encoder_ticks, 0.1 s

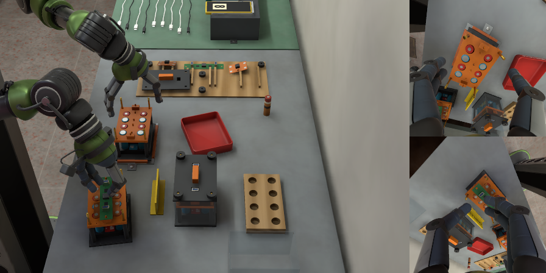R joints -7 -28 138 -17 -74 -154, 338 -221 172, 0 0 -100, -94 34 0, 23, tips 0 -20 145, 12 19 147, -12 20 147. L joints -41 -25 128 -37 -88 -110, 305 106 124, 1 -3 -100, 85 53 -1, 113, tips 0 66 146, 12 -64 147, -12 -64 147. Torso joints 783. Base. Camera 685 -898 1004, -14 71 -69, 98 19 0
1969,1730,3614,1850,1210,300,23,0,-20,145,12,19,147,-12,20,147,1576,1764,3502,1628,1042,798,113,0,66,146,12,-64,147,-12,-64,147,783,0,0,2048

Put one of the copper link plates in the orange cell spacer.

1969,1730,3614,1850,1210,300,23,0,-20,145,12,20,147,-12,20,147,1616,1783,3490,1581,875,1021,97,0,56,146,12,-54,146,-12,-54,147,783,0,0,2048
